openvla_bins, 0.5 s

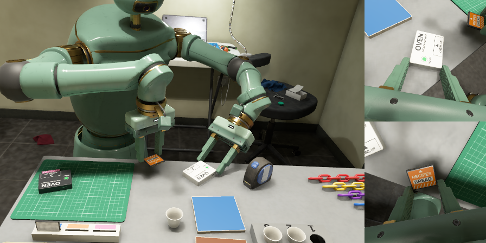R -83 79 784, -8 87 49, -78 25 -57, 42. L 74 109 811, -58 79 -19, -71 -38 59, 54. Camera 500, 7 -87 -49

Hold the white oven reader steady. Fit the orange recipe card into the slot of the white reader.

173 128 152 129 109 118 75 128 128 128 128 128 128 102
